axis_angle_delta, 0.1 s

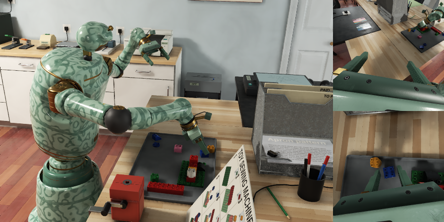R 689 -165 40, 50 13 -86, 24 -97 0, 46. L 415 379 263, 67 -48 -56, -64 -76 -11, 110. Base. Camera 677 -1387 720, -11 91 -39, 99 13 2

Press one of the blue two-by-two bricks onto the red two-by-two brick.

right position: 0.1 -0.1 -1.0; rotation: 0.09 -0.84 -0.54 0.1
left position: 0.0 0.0 0.0
base: 0.0 0.0 0.0
